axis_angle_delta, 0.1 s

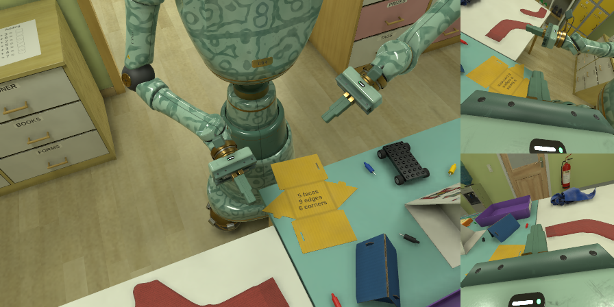R 510 -129 911, 96 23 -18, 23 -97 0, 0. L 375 104 985, 23 -84 -50, -92 -36 18, 0. Base. Camera 940 -218 1676, -60 7 -80, 21 97 -7

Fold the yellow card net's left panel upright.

right position: -0.4 0.5 -1.4; rotation: -0.27 0.92 -0.29 10.3
left position: 1.1 0.1 -1.1; rotation: 0.84 -0.10 -0.53 4.7; gripper: 0.0
base: 0.0 0.0 0.0
